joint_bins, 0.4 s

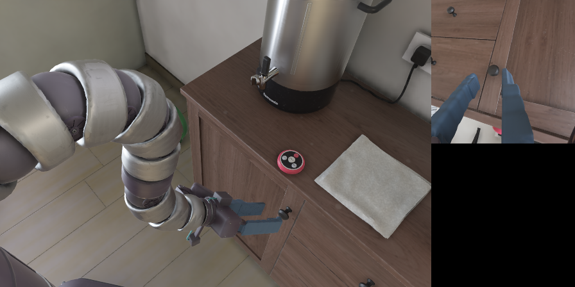R joints 51 29 -7 28 18 -24 -17, 426 -488 683, 44 -69 -58, 64 69 -34, 55. Torso joints 239. Camera 10 -445 1553, 57 11 -82, 20 -98 1

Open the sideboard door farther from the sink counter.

132 130 128 125 126 130 123 121 128
